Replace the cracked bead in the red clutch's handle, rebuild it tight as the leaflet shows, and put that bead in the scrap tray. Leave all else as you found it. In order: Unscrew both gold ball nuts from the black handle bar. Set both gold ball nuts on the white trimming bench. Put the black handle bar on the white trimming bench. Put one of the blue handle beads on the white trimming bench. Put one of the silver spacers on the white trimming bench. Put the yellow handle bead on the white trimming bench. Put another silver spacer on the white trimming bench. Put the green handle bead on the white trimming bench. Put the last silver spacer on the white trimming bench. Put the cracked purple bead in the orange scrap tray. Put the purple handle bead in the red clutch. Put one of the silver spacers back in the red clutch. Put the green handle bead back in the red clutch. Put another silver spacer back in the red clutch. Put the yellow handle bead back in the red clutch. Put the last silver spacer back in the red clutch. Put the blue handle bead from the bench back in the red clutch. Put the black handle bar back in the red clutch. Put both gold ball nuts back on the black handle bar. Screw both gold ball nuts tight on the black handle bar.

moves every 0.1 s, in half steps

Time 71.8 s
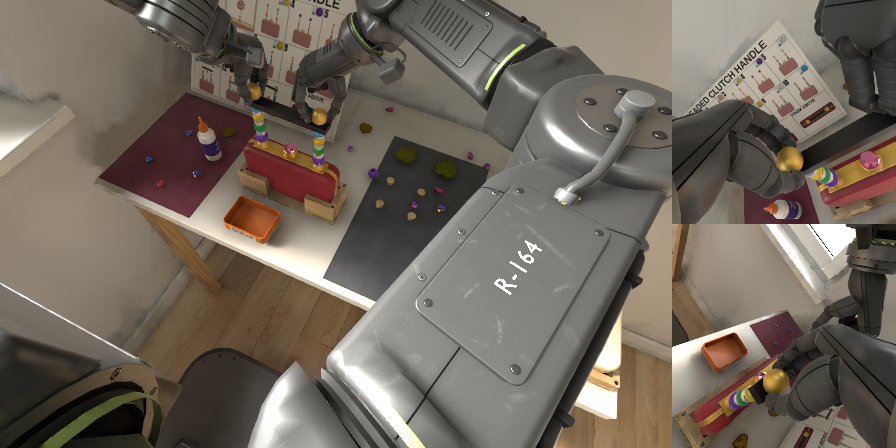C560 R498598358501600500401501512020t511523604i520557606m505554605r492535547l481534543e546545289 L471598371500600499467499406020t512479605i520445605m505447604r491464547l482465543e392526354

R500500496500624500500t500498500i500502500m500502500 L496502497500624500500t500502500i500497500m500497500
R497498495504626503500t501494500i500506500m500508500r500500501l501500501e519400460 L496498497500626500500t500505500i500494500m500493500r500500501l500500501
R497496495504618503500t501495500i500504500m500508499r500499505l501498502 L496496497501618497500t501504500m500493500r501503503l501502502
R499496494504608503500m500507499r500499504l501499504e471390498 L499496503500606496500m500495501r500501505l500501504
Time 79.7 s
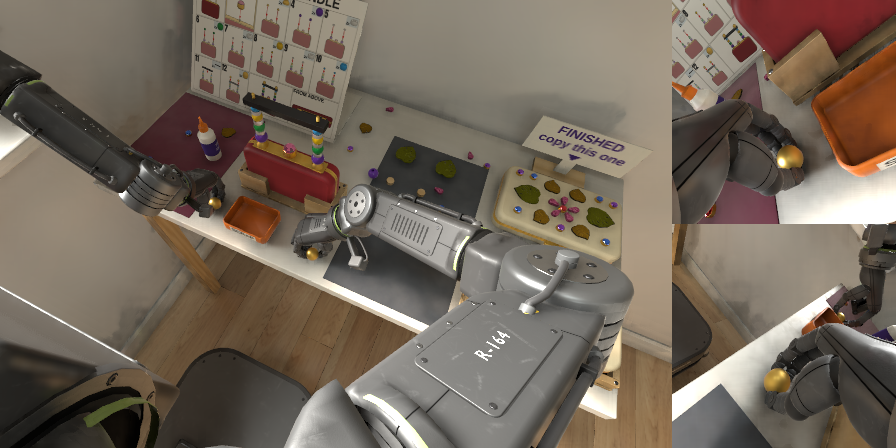C560 R496659327500600500401500517017t513524604i521554605m505552604r492536547l482535543e551574274 L442659356500600499475499403017t513477604i521446605m505447604r491464547l482465543e379569351

Rt500499500i500501500 Lt500501500
Rt500499500i500502500m500502500 Lt500501500i500498500m500498500
Rt500499500i500503500m500502500 Lt500502500i500497500m500498500
Rt500498500i500504500m500503500 Lt500503500i500496500m500497500
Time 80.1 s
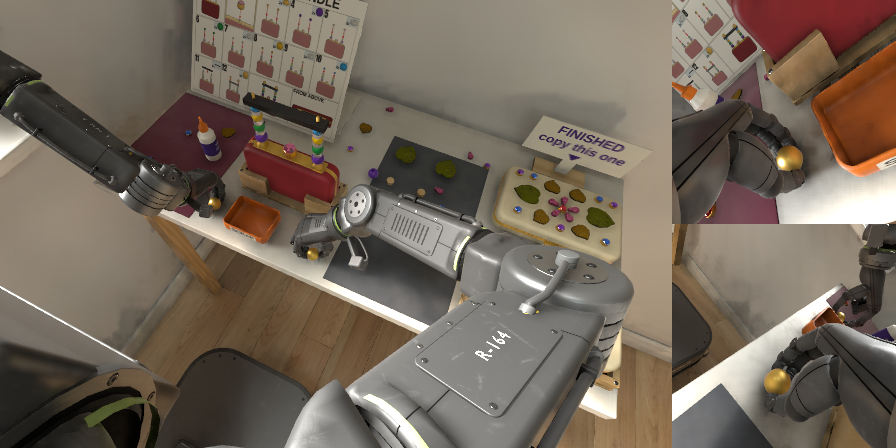C560 R496659327500600500401500517020t512522604i521555605m505555604r492536547l482535543e551574274 L442659355500600499475499403022t513479604i520444605m505445604r491464547l482465543e379569351

Rt501490500i500511500m500509501r500498502l500500502 Lt500509500i500489500m500491500r500501503l500501503
Rt501488500i499514500m500510501r500498503l500499503 Lt500512500i500484500m500488501
Rt501487500i499513500r500499505l501498503 Lt500512500i499485500r500502506l500502505
Rt500490500i499510500l500499504 Lt500504500i499489499r500500503
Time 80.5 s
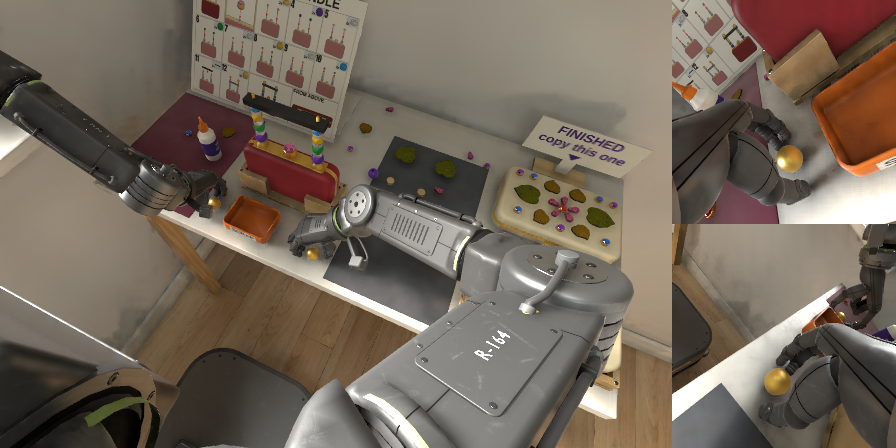C560 R496660327500600500401500517042t513510604i520567605m505564605r492534551l482533546e551574274 L442659355500600499475499403047t513491604i520428605m505435605r491466552l482467547e379569351

Rt500498500m500503500r500500502 Li499497500m500496500r500499503l500500502
Rt500503500m500503501r500500502 Lt500498500i500504500r500500502l501500501
Rt500505500i500502500m501503501l500500501 Lm500496500l501500501
Rt500509500i500498501m500498500r500500502l501500501 Li501504500
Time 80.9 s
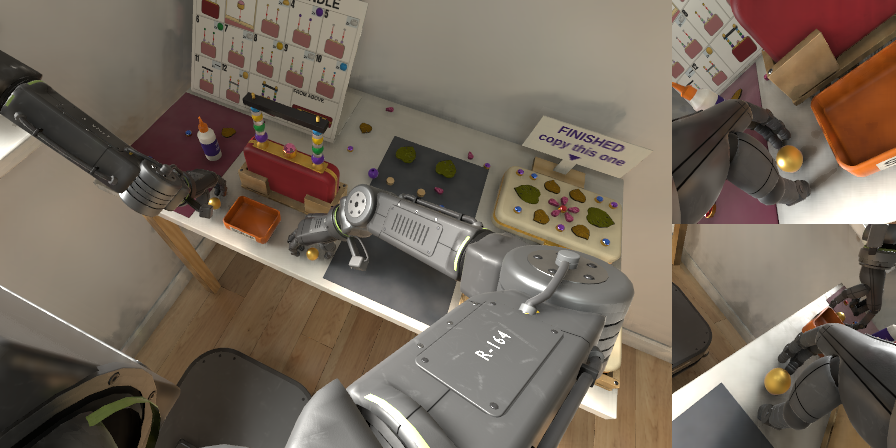C560 R496660327500600500401500517044t513511604i519571605m505565605r492534554l482533549e551574274 L442659356500600499475499403046t513490604i520430605m505432605r492465554l482467549e379569351

Rt501516498i500491500m500494499r500500499l501500499 Lm500498501r500500501l500500501
Rt501523495i499486499m500490497r500500498l501500498 Li500501500l500500501
R499490498500502500500t501517496m500493498 L500492500r500501501
R499466498t499488502i501500501m500507502r500499502l500500501 L500478500
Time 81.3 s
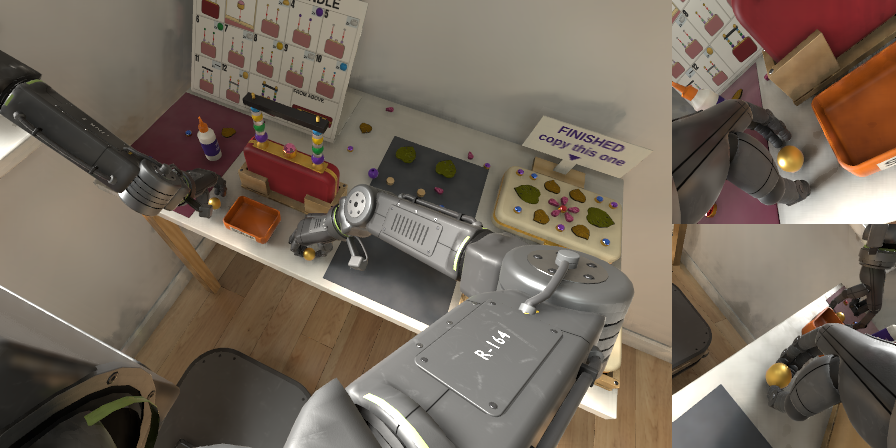C560 R495659327500600500402500517018t514529601i519561605m505558603r492534552l482533547e551574274 L442659356500600499475499403046t513489604i520432605m505430606r492466555l482467550e379569351

R499440503500510500500t499481503i501505501m500510503 L500464500m501500500
R498424508500522500500t499481503i501505501m500509502e523444496 L499456498m500501499
R497422511500534500500t500493501i500502500m500503500r500500501l500500501 L499464498
R494424515500542500500t500501500m500499500l500500501 L500478496m500501500
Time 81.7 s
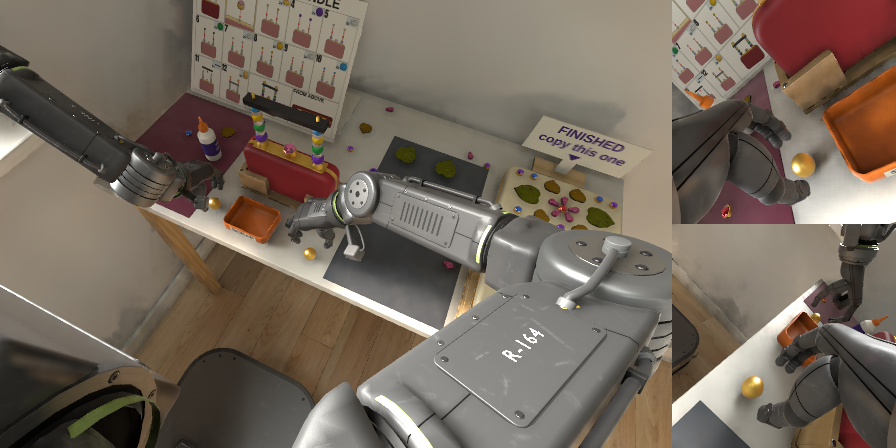C560 R495647329500600500405500531044t513510605i520566606m505567605r492533555l482533549e555566273 L442653356500600499475499403045t513489604i520432605m505431605r492466555l482467550e376565351

R495428516500544500500m500499500
R494430517500546500500r500500501
R494432517500546500500
R493432516498546501500e505442504 L499500498
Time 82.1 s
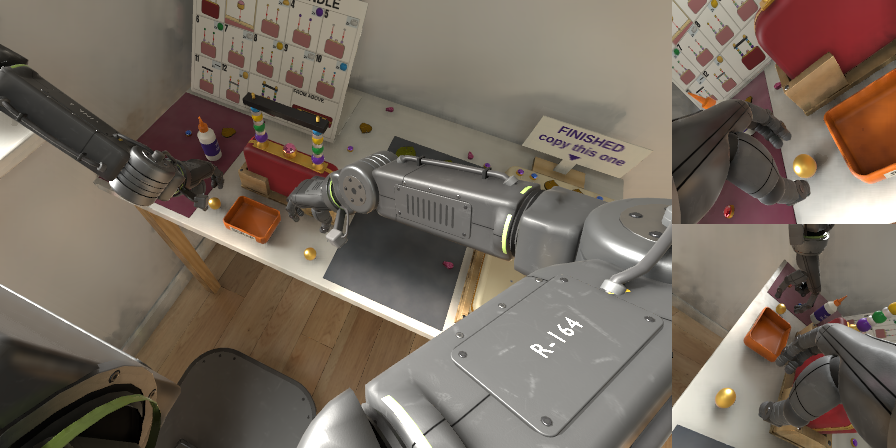C560 R495635332501600500417501555041t513513605i520566606m505566605r492533556l482533550e557555273 L442652356500600499475499403045t513489604i520432605m506432605r492466555l482467550e376565352

R493432516499546503500e507454496
R493432516501546502500e507470492
R493432516500546500500 Le504496503
R494432517500546500500
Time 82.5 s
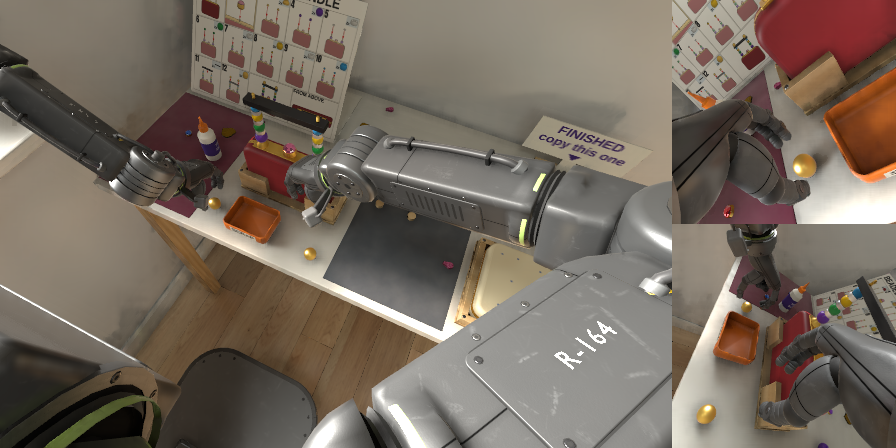C560 R494625335501600500432500573040t513513605i520566606m505566605r492533556l482533550e559548272 L442652356500600499475499403045t513489604i520432605m506432605r492466555l482467550e376565352

R494432517500548500500
R495432519501548502500
R495432519501548502500
R493434520500546500500
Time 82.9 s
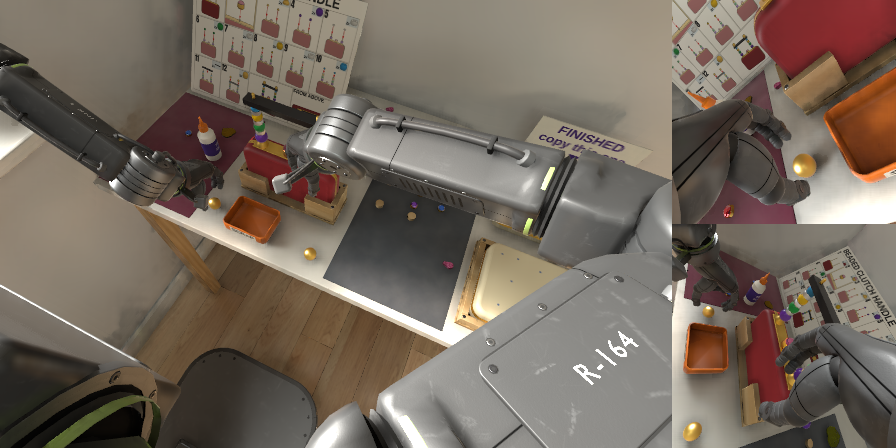C560 R493612339500600500458500591040t513513605i520566606m505566605r492533556l482533550e559547271 L442652356500600499475499403045t513489604i520432605m506432605r492466555l482467550e377564352

R492438523500546500500
R489444526500546500500
R488448532500546500500
R485452536502546499500e469478547
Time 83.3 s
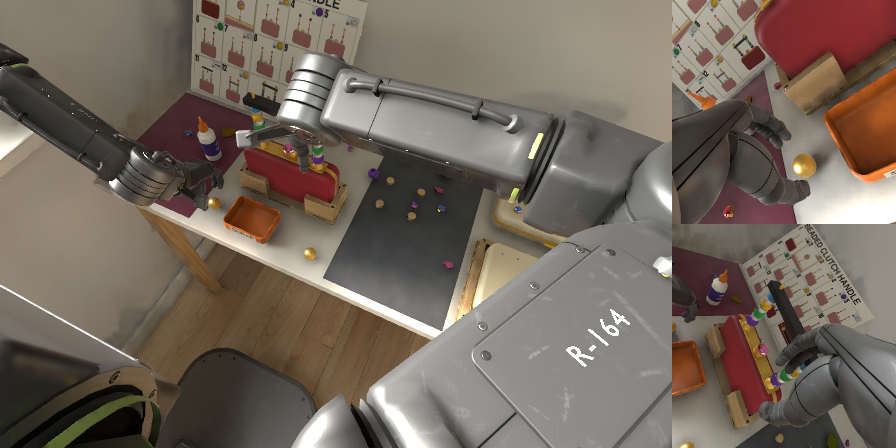C560 R491602344500600499485501599040t513513605i520566606m505566605r492533556l482533550e556544276 L442652356500600499475499403045t513489604i520432605m506432605r492466555l482467550e377564352

R484456541502544499500e461476554
R482462546502546499500e456478556
R481468552500546500500e447478561
R478474556500546500500e442466560
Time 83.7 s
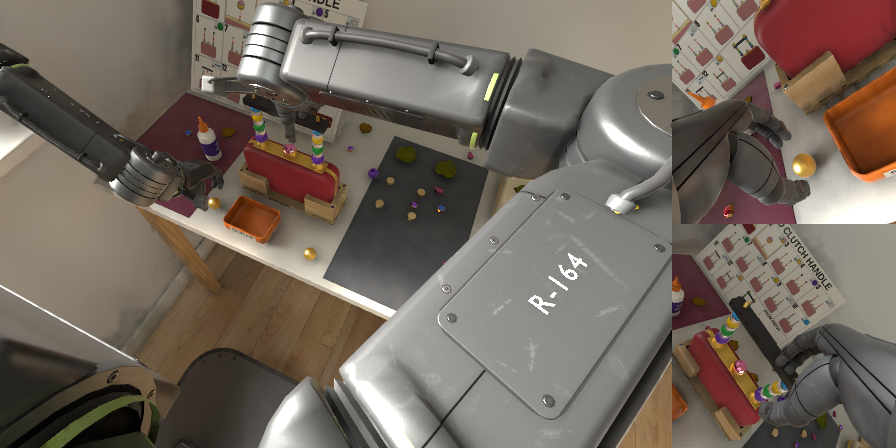C560 R489596352500600499512501599040t513513605i520566606m505566605r492533556l482533550e549540285 L442652356500600499475499403045t513489604i520432605m506432605r492466555l482467550e377564352

R477476558500544500500e434456559
R477478558502544499500e426456560
R481486552502538499500e431460549
R486506537502530499500e440470540
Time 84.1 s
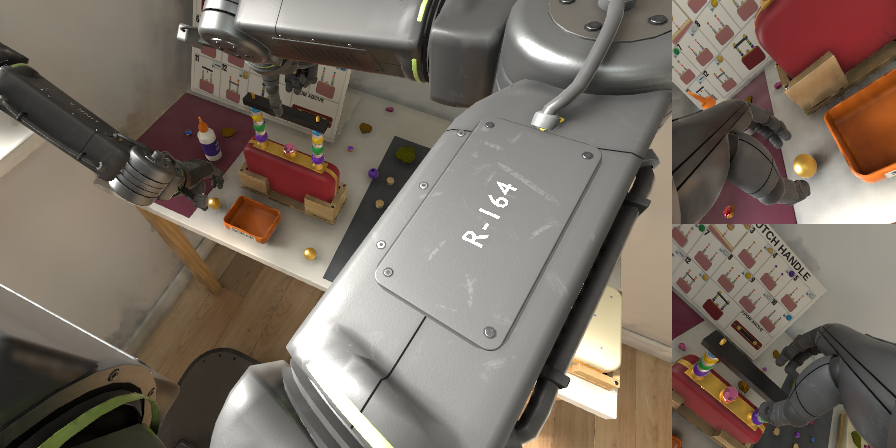C560 R485593362500600499536501593040t513513605i520566606m505566605r492533556l482533550e538533295 L442652356500600499475499403045t513489604i520432605m506432605r492466555l482467550e377564352

R493516520502518499500e459480525
R498512508
hold
hold
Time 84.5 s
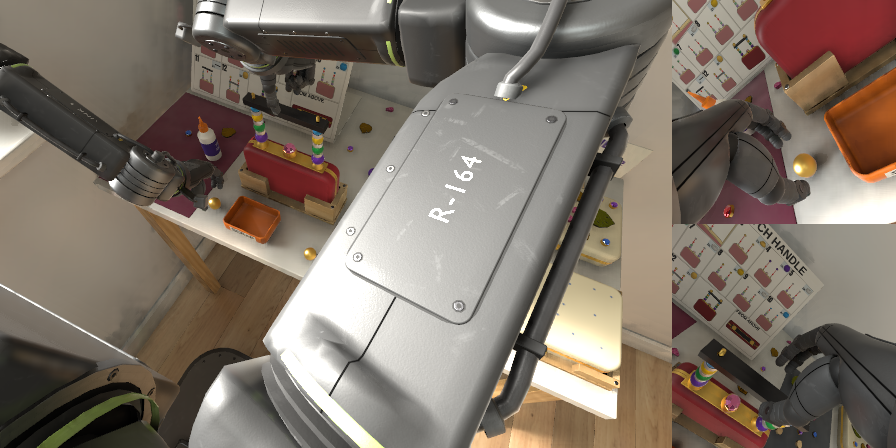C560 R484595364500600500542500591040t513513605i520566606m505566605r492533556l482533550e533530298 L442652356500600499475499403045t513489604i520432605m506432605r492466555l482467550e377564352

R501498497500500500500
hold
hold
R499516498t500503500i500497500m500497500e493498504
R499530498500498500500t500508500i500491500m500491500e488496507
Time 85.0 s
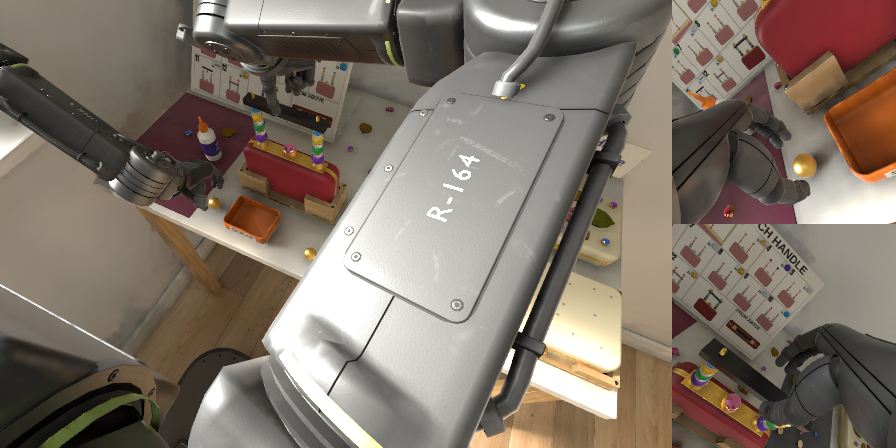C560 R484597365500600500542500591037t513514605i520564606m505564605r492533556l482533550e533530298 L442652356500600499475499403045t513489604i520432605m506432605r492466555l482467550e377564352

R499540498t500512500i500487500m500488500e485504510
R501538497t500511500i500487500m500488500e494508506
R500528496t500511500i500493500m500492500e497510504
Rt500499500m500494500e499508503
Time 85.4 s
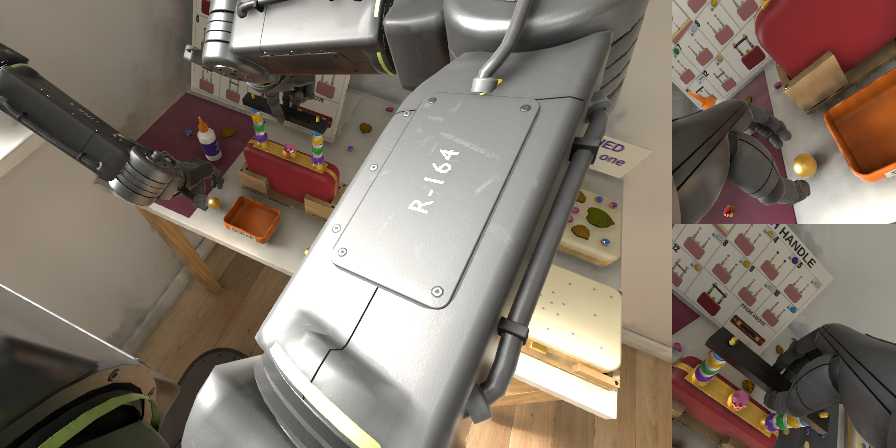C560 R484602365500600499541501591017t513524605i520553606m505553606r492533556l482533550e531530299 L442652356500600499475499403045t513489604i520432605m506432605r492466555l482467550e377565352

Rt501507497i499495498m500497498r500500499
Rt502516494i498491497m500493496r500500498l500500498
Rt502524491i498489496m499491495r500500497
Rt502522492l501500498
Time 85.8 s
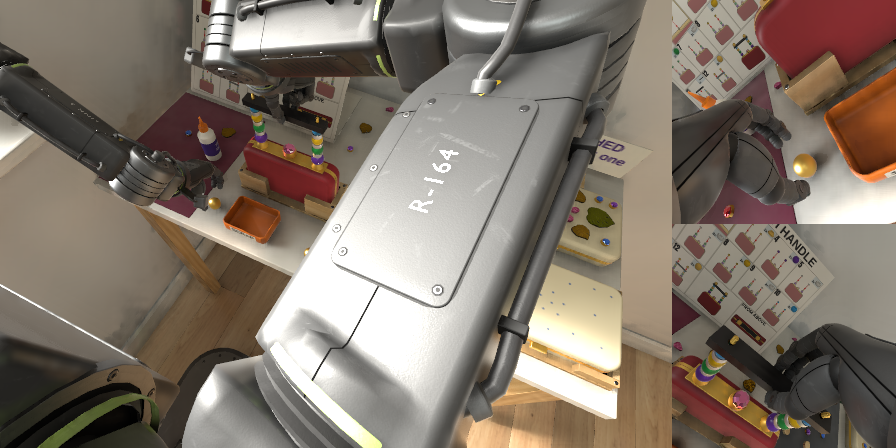C560 R484603365500600500541500591015t513525604i519552606m505552605r492533553l482533548e531531300 L442652356500600499475499403045t513489604i520432605m506432605r492466555l482467550e377564352

Rt502522492i499488496m499490496r500500498l501501498
R501498497r500500498
R501488497r500500498l500500498
R501478497
R501470497r500500498l500500498
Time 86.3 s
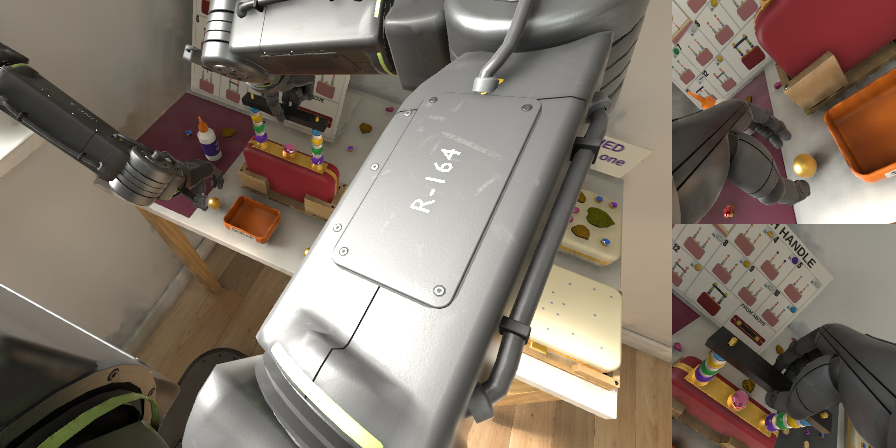C560 R484602365500600499541501591015t512525604i521552606m505552605r492533551l482534546e531530299 L442652356500600499475499403045t513489604i520432605m506432605r492466555l482467550e377564352

R501466497
R501466497
R501466493r500501498l500501499
R505472472e510474485
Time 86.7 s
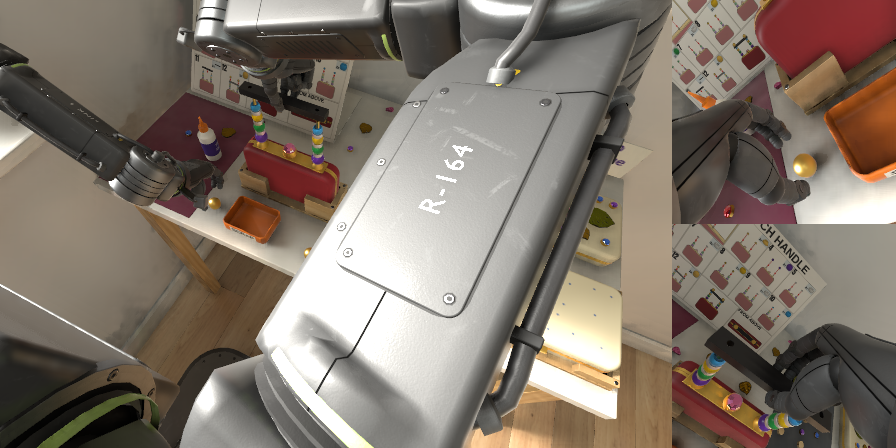C560 R484596364500600500541500591014t512525604i521552606m505552605r492534549l482534544e532527298 L442652356500600499475499403045t513489604i520432605m506432605r492466555l482467550e377564352

R511486446e514458476
R526516424e530470467
R544542414e544494464
R558566415t503522492r499501499l500500499e557522462
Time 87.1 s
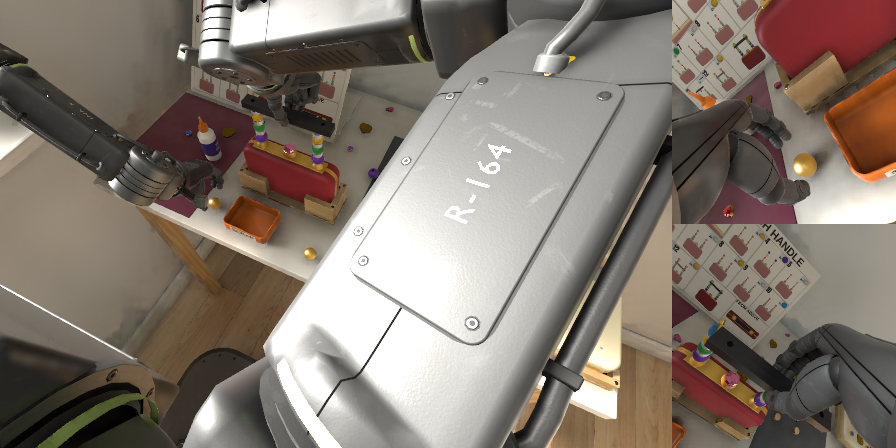C560 R488597354500600500541500591014t512525604i521552606m505552605r492534548l482535544e536523293 L442652356500600499475499403045t513489604i520432605m506432605r492466555l482467550e377564352

R568578421e564538458
R577584432e566558454
R582584441e564560451
R585586451e559556449
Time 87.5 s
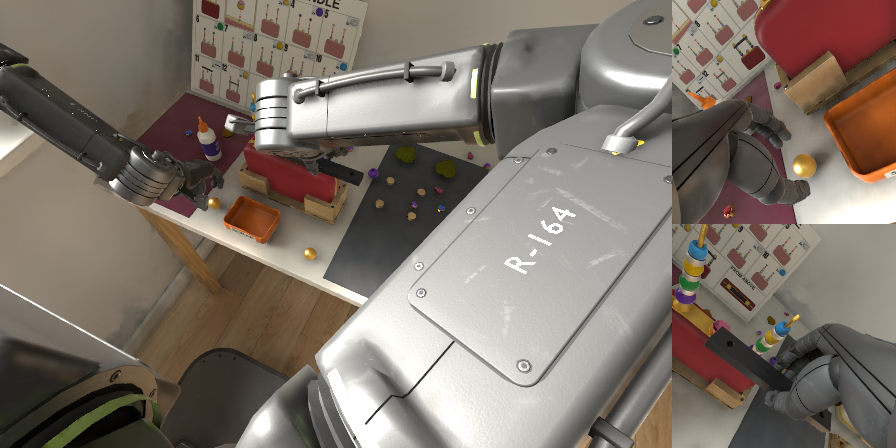C560 R500611342500600500541500591014t512525604i521552606m505552605r491535547l482535543e548531285 L442652356500600499475499403045t513489604i520432605m506432605r492466555l482467550e377564352

R588586456e557568441
R590586460e561588425
R592586463e558598415 Le501498502
R594586464e547588415
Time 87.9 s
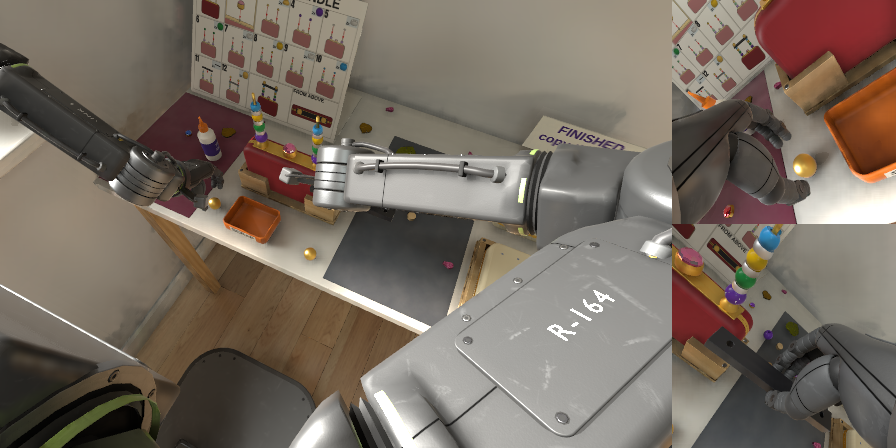C560 R515626335500600499541501591014t512525604i521552606m505552605r491535547l482535543e558544273 L442652356500600499475499403045t513489604i520432605m506432605r492466555l482467550e377564352

R594586464e535574419
R593584462502502499500e526560426
R590584464e517546440
R580584467
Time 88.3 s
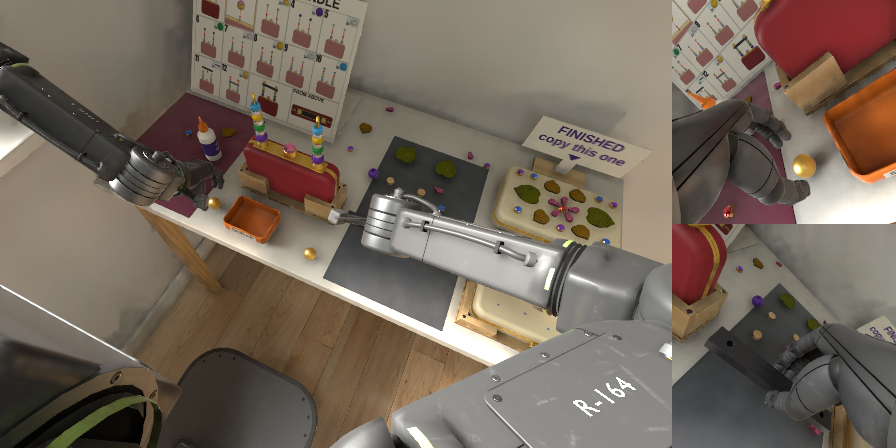C560 R532641329500600500542500591014t512525604i521552606m505552605r491535547l482535543e563555260 L442652355500600499475499403045t513489604i520432605m506432605r492466555l482467550e377564352

R567584472
R544578480t504522492i497487495r500501500
R522568490
R505550497
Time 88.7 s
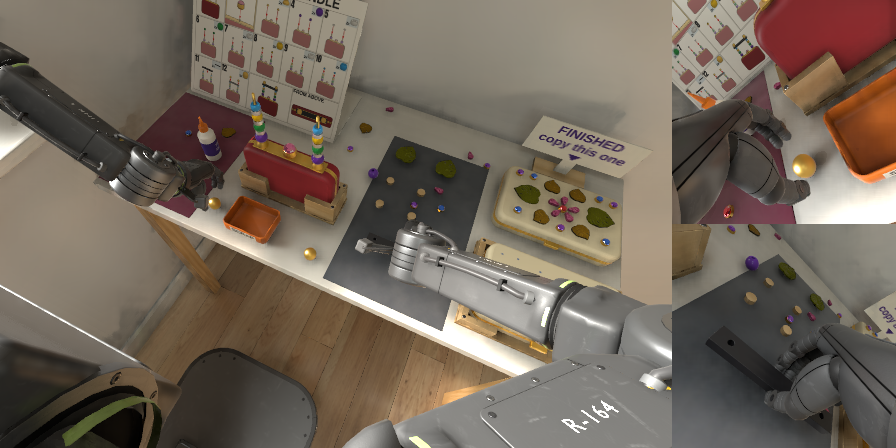C560 R541655326500600500542500591014t513525604i520552606m505552605r491536547l482535543e563562256 L442652355500600499475499403045t513489604i520432605m506432605r492466555l482467550e377564352

R499534498
R497516499
hold
hold
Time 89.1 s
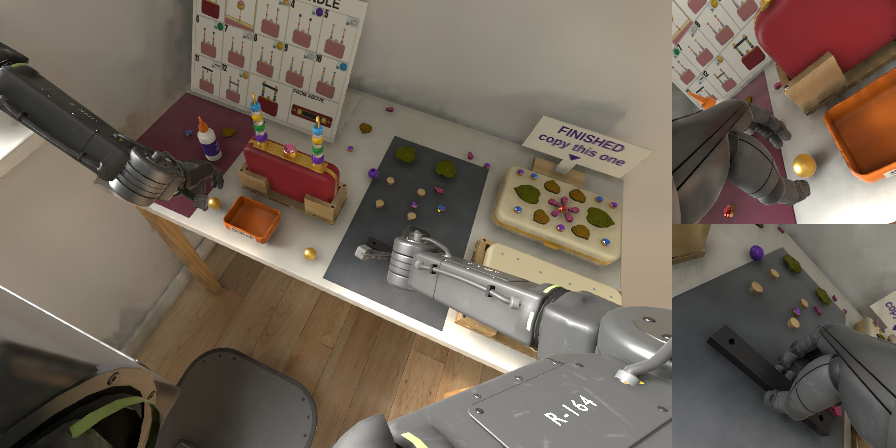C560 R541659326500600500542500591014t513524604i519552605m505551605r491536547l482535543e562565257 L442652355500600499475499403045t513489604i520432605m506432605r492466555l482467550e377564352

hold
Rt502517495i499491497m500493497
Rt501506499i500497499m500498499
Rt500499500i500501500m500501500
Rt500499500i500501500m500501500
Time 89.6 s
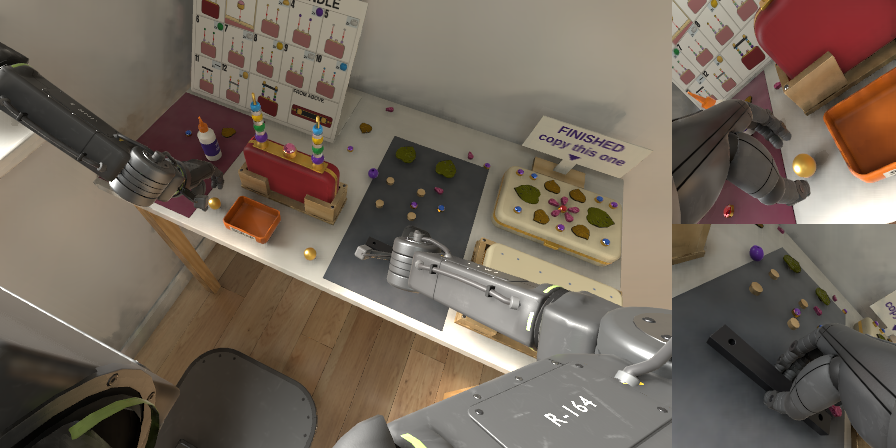C560 R541659326500600500542500591016t513524604i519552605m505553605r491536547l482535543e562565257 L442652355500600499475499403045t513489604i520432605m506432605r492466555l482467550e377564352

Rt500498500i500502500m500502500
Rt500497500i500503500m500502500
R499504498t500494500i500508500m500507500r500499501l500500501
Rt500487500i500515500m500514500r500499504
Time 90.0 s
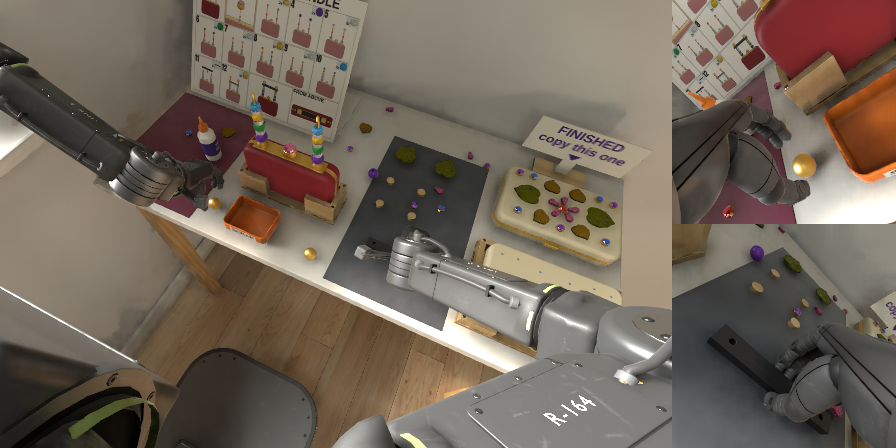C560 R541659326500600500542500591020t513522604i519555605m505555605r491536547l482535543e562565257 L442652355500600499475499403045t513489604i520432605m506432605r492466555l482467550e377564352

Rt500482500i500519500m500518500r500499503l500499503
Rt500482500i500517499m500516499r500499506l501497504
Rt500487499i500512499m500511499l501499505
Rt500492500i501505500
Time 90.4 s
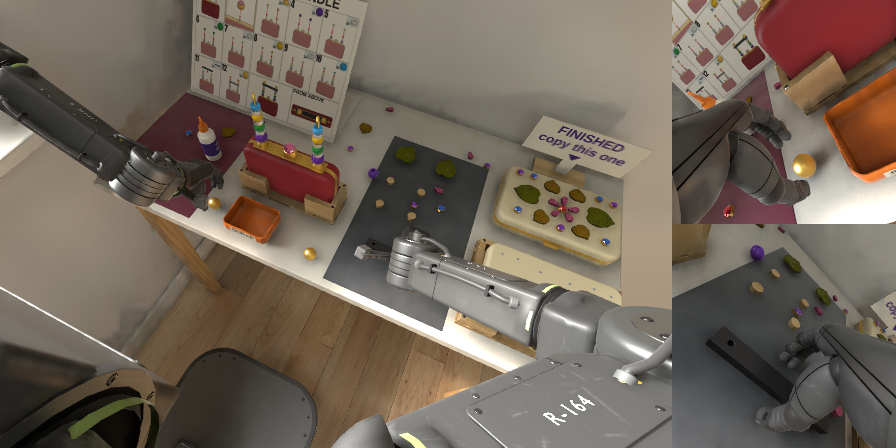C560 R541659326500600500542500591052t513507604i519573604m505572604r491534552l482533546e562565257 L442652355500600499475499403045t513489604i520432605m506432605r492466555l482467550e377564352

Rt500501501i501496501m500497501r500500502l500500503
Rt500504501i500493501
Rt500505500m500495501
Ri500496500m500495500
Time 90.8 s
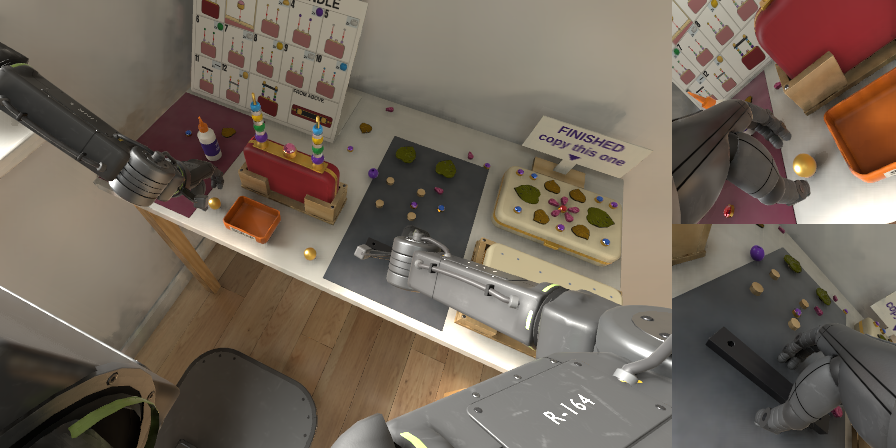C560 R541659326500600500542500591054t513506604i520571605m505573605r491534555l482533550e562565257 L442652355500600499475499403045t513489604i520432605m506432605r492466555l482467550e377564352

Rt500501500i500499500m500498500
Rt500510500i500494500m500495500r500500499l500500499
Rt501519498i499490499m500492499r500500497l501500498
Rt501525496i499487499m500489498
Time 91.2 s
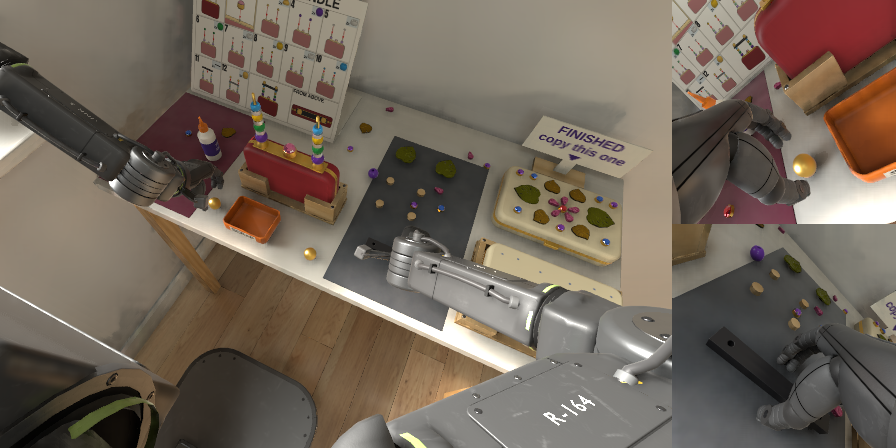C560 R541659326500600500542500591042t513512604i520566605m505567605r492534554l482533549e562565257 L442652355500600499475499403045t513489604i520432605m506432605r492466555l482467550e377564352

Rm500491498l501501498
Rt500505499i500499500m500497500r500500498l501500498
Rt499482503i501509501m500508502r500500502l500500502
Rt499478503i501511501m501510502r500500502
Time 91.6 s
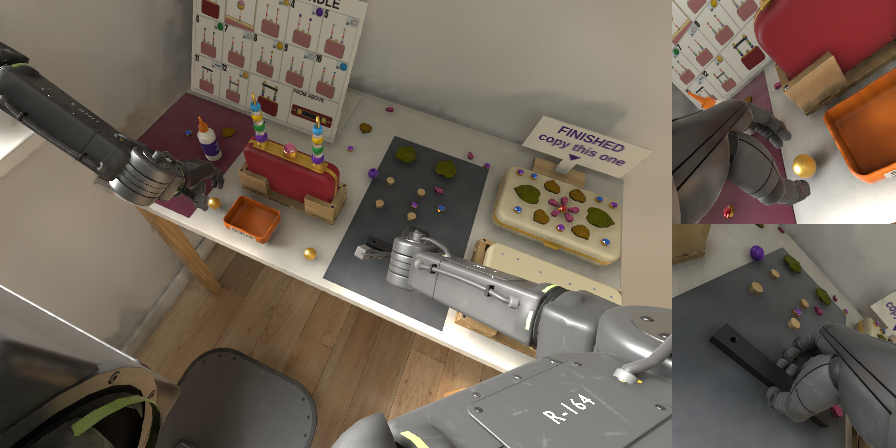C560 R541659326500600500542500591024t513524603i519560604m505562604r492534552l483533548e562565257 L442652356500600499475499403045t513489604i520432605m506432605r492466555l482467550e377564352

R498500497t499484502i501512501m500507501
R499486498t499489500i501508500m500502500r500500502e501488506
R499468498t500492500r500500501e508472498
R499444498t500497500i500499500e511468487
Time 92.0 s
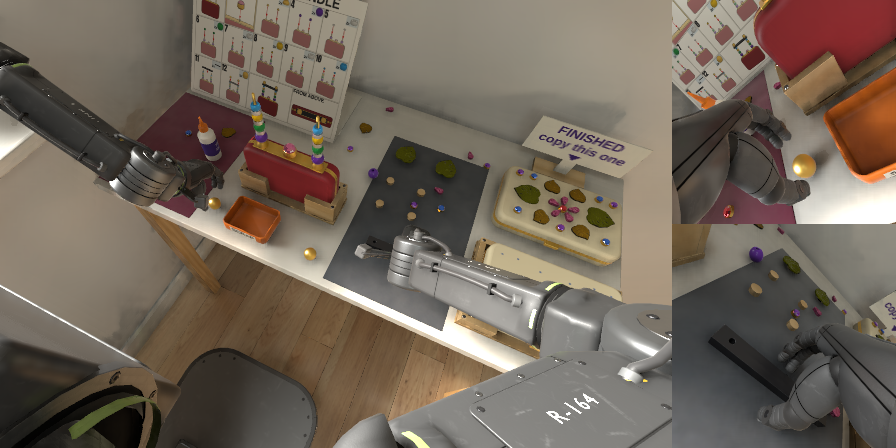C560 R541657326500600500542500591050t512508604i520572605m505568605r492534555l482533550e562563257 L442652356500600499475499403045t513489604i520432605m506432605r492466555l482467550e377564352

R498432497t500502500i500496500e514472472
R499434498t500504500
R499446498
R500466500
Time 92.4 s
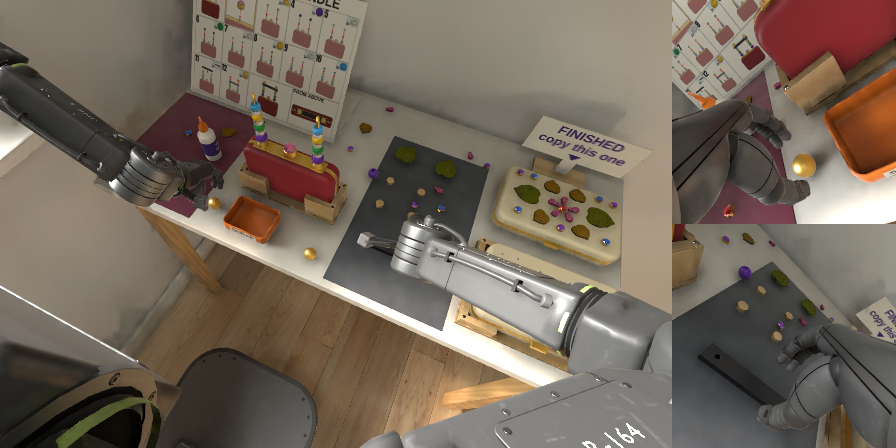C560 R541648326500600500542500591046t513510604i520569605m505568605r492534555l482533550e565558253 L442652355500600499475499403045t513489604i520432605m506432605r492466555l482467550e377564352

hold
hold
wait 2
Ri499500500m500499500
Rt500495501i498506501m500491498
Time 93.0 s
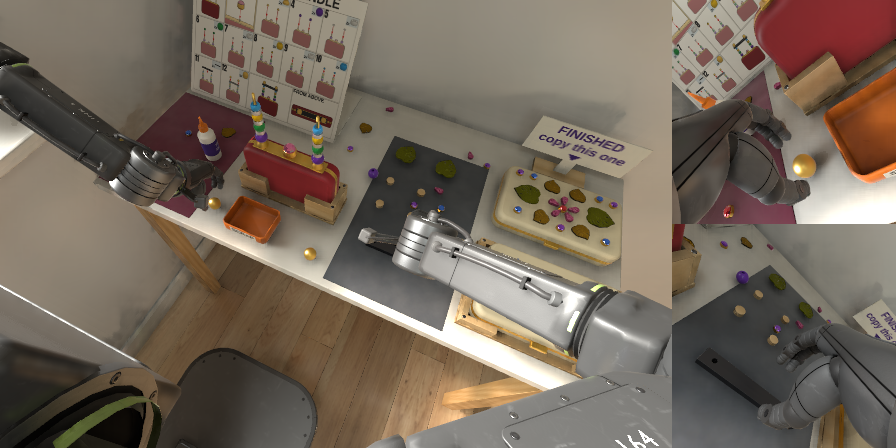C560 R541645326500600500542500591045t513510604i520569605m505568605r492534555l482533550e565557252 L442652355500600499475499403045t513489604i520432605m506432605r492466555l482467550e377564352

Rt500488501i496512501m499478485
Rt500484500i495517499m499473469
Rt500484498i495511498m500480465
Ri496508498m501490477
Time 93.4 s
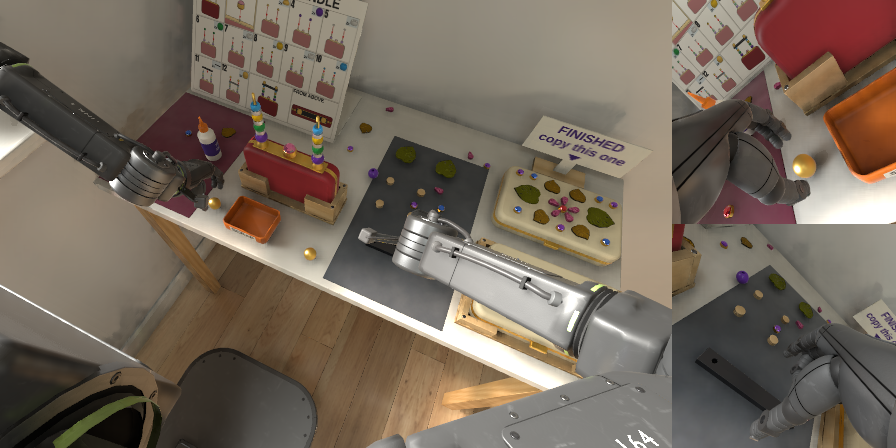C560 R541645326500600500542500591054t512497605i516584606m504542582r492534555l482533550e565557252 L442652356500600499475499403045t513489604i520432605m506432605r492466555l482467550e377564352

Rm501497491
Rm501499495
Rm500500496
R490490506501500502500t500505501i500490499
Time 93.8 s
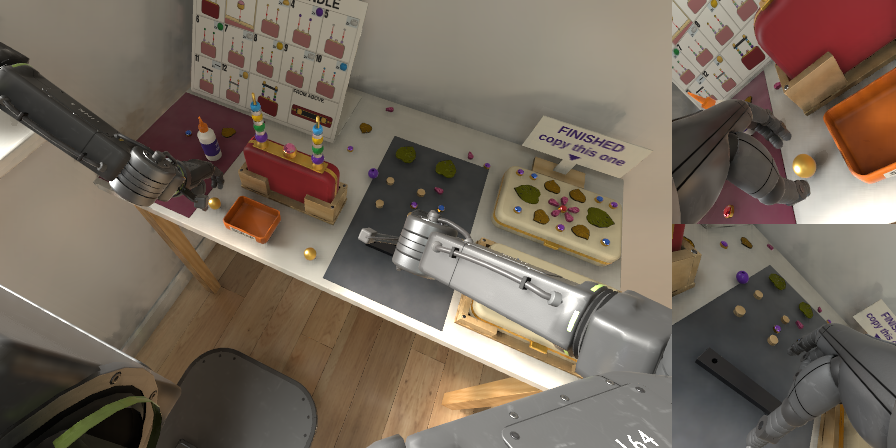C560 R541645326500600500542500591061t512489603i513589604m505537564r492534555l482533550e565557252 L442652355500600499475499403045t513489604i520432605m506432605r492466555l482467550e377564352

R474472519504500507500t500509500i500484492
R453452535506500515500t500512495i500485488
R436434549509500520500t500513489i500489489
R425422558511500524500t500511487i501490494
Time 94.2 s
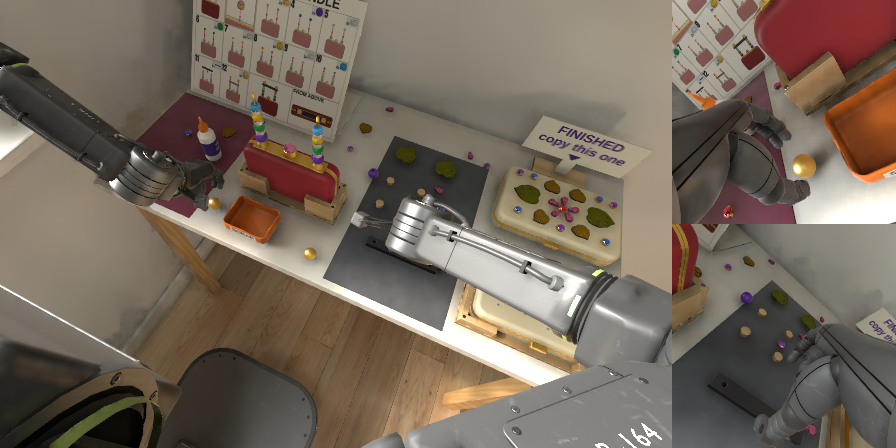C560 R534638331493600503542500591037t513503599i513570593m505537563r492534555l482533550e565556254 L442652355500600499475499403045t513489604i520432605m506432605r492466555l482467550e377564352

R420416562512500525500t501511491i501491498e491472542
R419414563513500527500t501511496i501496500
R418414566513500527500t500504500i500499500
R417414564513500527500t500502499i501495499m500500499r500500499l500500499
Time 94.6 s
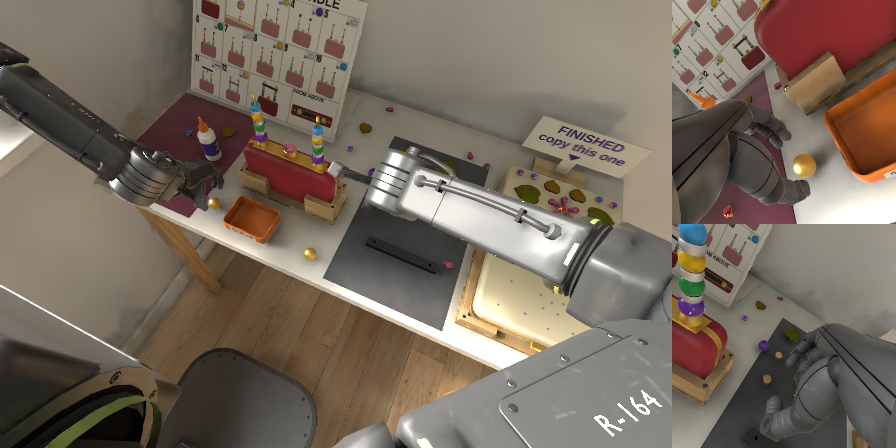C560 R520624343478597510542500591021t514515591i514562592m505537563r492534555l482533550e563552261 L442652356500600499475499403045t513489604i520432605m506432605r492466555l482467550e377564352

R419414563513500527500t500502500i500498500m500500499r500500501l500500501
R421424560511500524500m501500500r500500501l500500501e478484551
R424442553509500520500t500500499i500499500m500500501l500500501e472488557
R430466543507500512500t500501500i500501500e471496555
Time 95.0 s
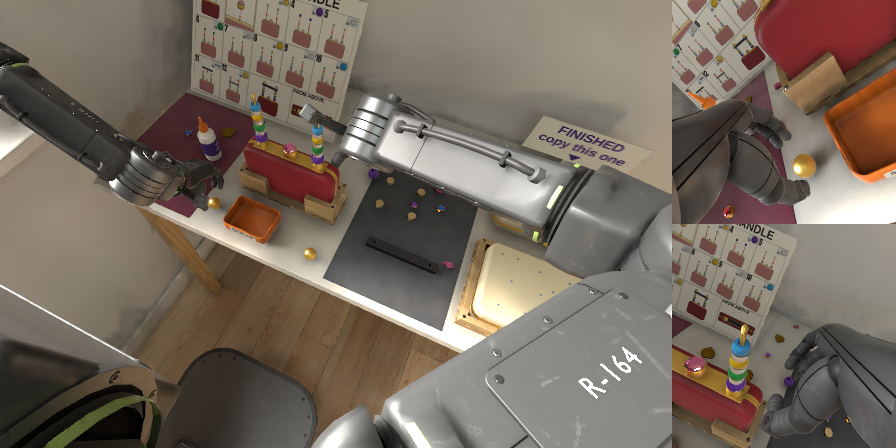C560 R506611354465592516542500591018t513517591i514560591m506537562r492534556l482533551e559549270 L442652356500600499475499403045t513489604i520432605m506432605r492466555l482467550e377564352

R438486532l500500499e471506550
R454498521e477508538
R475502509501500502500
R489502501
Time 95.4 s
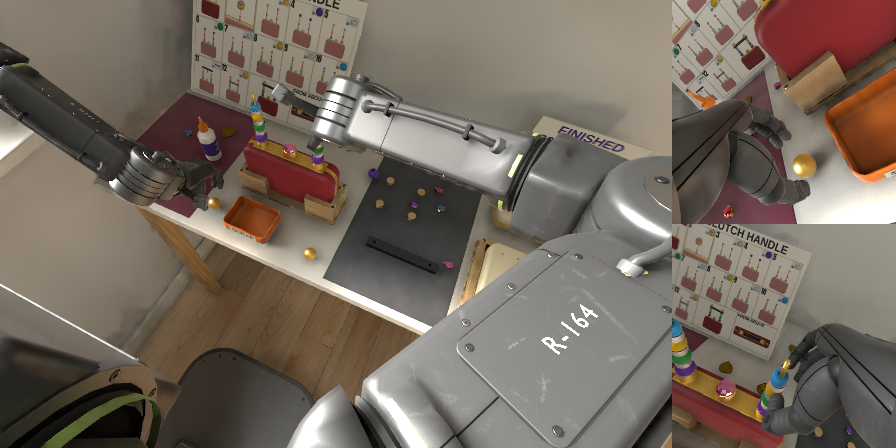C560 R498609359462591517542500591018t513518591i514561591m505537563r492534556l482533550e556550277 L442652356500600499475499403045t513489604i520432605m506432605r492466555l482467550e377564352

hold
hold
Rt501503499i500497500
R499498498t501509499i501492500
